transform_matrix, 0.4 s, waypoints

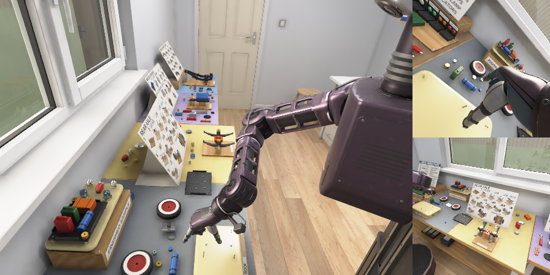R 363 131 129, -1 0 -100, 86 51 0, 61, tips 13 -11 103, 13 89 104, 5 37 62, -8 34 55, -18 33 50. Base. Camera 129 524 734, 44 -74 -50, -85 -52 3
matrix: -0.510 0.860 -0.006 0.363 0.860 0.510 0.000 0.131 0.003 -0.005 -1.000 0.129; gripper: 0.061; thumb: 0.013 -0.011 0.103; index: 0.013 0.089 0.104; middle: 0.005 0.037 0.062; ring: -0.008 0.034 0.055; little: -0.018 0.033 0.050
base: 0.000 0.000 0.000

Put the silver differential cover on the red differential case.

matrix: -0.583 0.812 0.031 0.380 0.812 0.583 0.005 0.127 -0.015 0.028 -1.000 0.131; gripper: 0.051; thumb: 0.013 -0.002 0.104; index: 0.013 0.080 0.105; middle: 0.005 0.036 0.063
